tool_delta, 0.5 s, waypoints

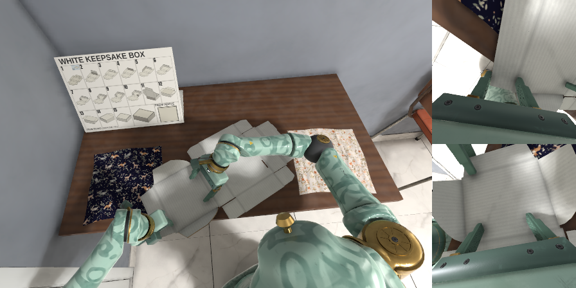R -76 746 251, -49 81 -31, -54 0 84, 89. L -194 749 112, 16 98 12, 83 -20 52, 51. Base. Camera 764, -2 87 50, 100 2 0

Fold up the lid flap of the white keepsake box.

R493500509500499501501 L501506490500500500499 B500500500
